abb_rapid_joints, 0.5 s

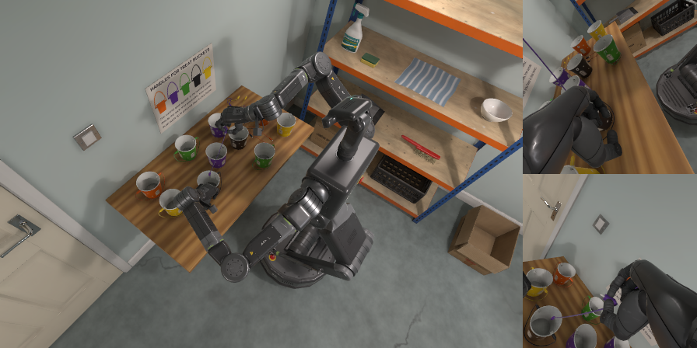R joints 128 1 -89 92 73 -69 74, 428 186 1237, 28 15 -95, 84 44 32, 0, tips 18 36 106, 19 54 108, 6 45 62, -10 43 56, -22 42 51. L joints 33 74 -24 101 112 -85 -60, 370 360 963, -5 -1 -100, -17 99 0, 12, tips 17 -28 106, 17 -66 108, 7 -43 74, -10 -40 66, -21 -39 60. Torso joints 304. Base. Camera -79 730 2143, 26 -45 -85, -80 -60 7
T_ROB_R: MoveAbsJ [127.8,1.0,-88.7,92.1,73.5,-68.8,74.3], vmax, fine, tool0;
T_ROB_R: g_MoveTo 0.0;
T_ROB_R: Set_thumb [18.2,35.8,106.4];
T_ROB_R: Set_index [19.2,53.8,107.9];
T_ROB_R: Set_middle [6.5,45.1,62.4];
T_ROB_R: Set_ring [-9.9,43.1,56.0];
T_ROB_R: Set_little [-22.1,41.7,51.0];
T_ROB_L: MoveAbsJ [33.1,74.0,-24.4,101.1,111.7,-84.5,-60.1], vmax, fine, tool0;
T_ROB_L: g_MoveTo 11.5;
T_ROB_L: Set_thumb [17.2,-28.2,106.2];
T_ROB_L: Set_index [17.3,-66.0,108.1];
T_ROB_L: Set_middle [6.5,-43.4,74.1];
T_ROB_L: Set_ring [-9.7,-39.7,65.9];
T_ROB_L: Set_little [-21.5,-38.6,59.8];
Set_torso [303.9];
Set_base [0.0,0.0,0.0];

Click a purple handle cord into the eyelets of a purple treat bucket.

T_ROB_R: MoveAbsJ [130.4,5.2,-88.7,105.3,72.8,-76.2,86.6], vmax, fine, tool0;
T_ROB_R: g_MoveTo 0.2;
T_ROB_R: Set_thumb [19.9,47.9,101.4];
T_ROB_R: Set_index [22.2,39.0,96.0];
T_ROB_R: Set_middle [6.5,45.1,62.3];
T_ROB_R: Set_ring [-10.0,43.3,55.8];
T_ROB_R: Set_little [-21.7,41.8,51.0];
T_ROB_L: MoveAbsJ [33.1,74.0,-24.4,101.1,111.7,-84.5,-60.2], vmax, fine, tool0;
T_ROB_L: Set_index [17.4,-66.5,108.0];
T_ROB_L: Set_middle [6.5,-43.8,73.9];
T_ROB_L: Set_ring [-9.7,-39.9,65.8];
T_ROB_L: Set_little [-21.3,-38.6,59.8];
Set_base [0.1,-0.1,0.0];
